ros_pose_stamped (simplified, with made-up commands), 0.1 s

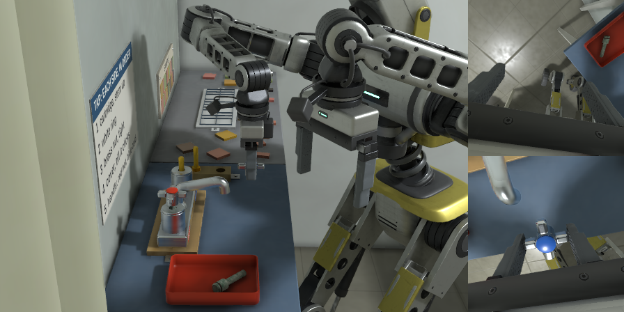R 325 -116 122, 1 0 -100, -58 -82 0, 57. L 477 293 317, 0 0 -100, 0 -100 0, 110. Base. Camera 1023 858 728, -50 -75 -43, -83 56 0
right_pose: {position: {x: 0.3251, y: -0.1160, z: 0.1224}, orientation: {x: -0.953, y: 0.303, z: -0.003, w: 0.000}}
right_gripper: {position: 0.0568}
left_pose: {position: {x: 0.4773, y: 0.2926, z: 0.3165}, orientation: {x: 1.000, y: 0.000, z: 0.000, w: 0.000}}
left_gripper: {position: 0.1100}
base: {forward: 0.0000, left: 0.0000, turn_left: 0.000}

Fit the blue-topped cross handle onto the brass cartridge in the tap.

right_pose: {position: {x: 0.3450, y: -0.1417, z: 0.1601}, orientation: {x: -0.953, y: 0.304, z: -0.002, w: -0.001}}
right_gripper: {position: 0.0468}
left_pose: {position: {x: 0.4774, y: 0.2925, z: 0.3166}, orientation: {x: 1.000, y: 0.000, z: 0.000, w: 0.000}}
base: {forward: -0.0002, left: 0.0000, turn_left: 0.000}
